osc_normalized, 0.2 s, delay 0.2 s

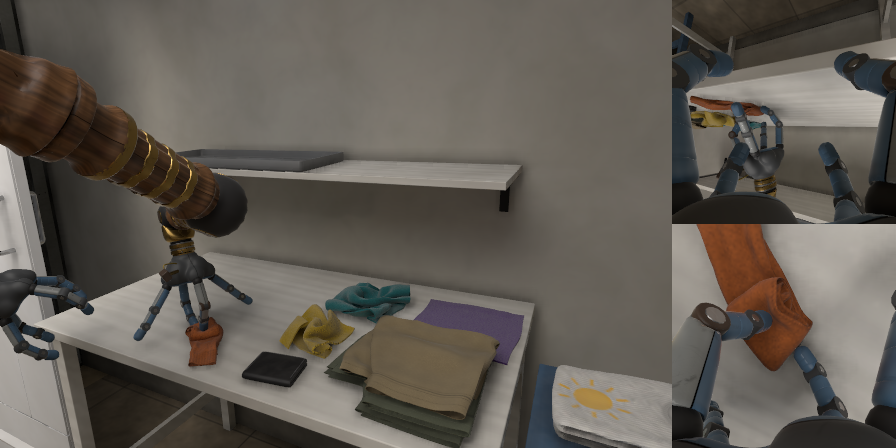R 654 55 25, -11 -24 -96, 37 89 -27, 43, tips 0 -31 180, 143 0 160, 0 31 179, -145 0 158. L 447 261 77, 61 -35 -71, -15 83 -54, 140, tips 0 80 179, 80 0 179, 0 -80 179, -80 0 179. Base. Camera -96 -759 545, 85 46 -25, 47 -88 -3

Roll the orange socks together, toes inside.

[-0.001, -0.006, 0.001, -0.033, 0.009, 0.000, 0.75, 0.000, 0.020, 0.002, 0.000, 0.000, 0.000, 0.000, -0.025, 0.000, 0.000, 0.000, 0.000, 0.000, 0.000, 0.000, 0.000, 0.000, 0.000, -0.44, 0.000, 0.000, 0.000, 0.000, 0.000, 0.000, 0.000, 0.000, 0.000, 0.000, 0.000, 0.000, 0.000, 0.000, 0.000]
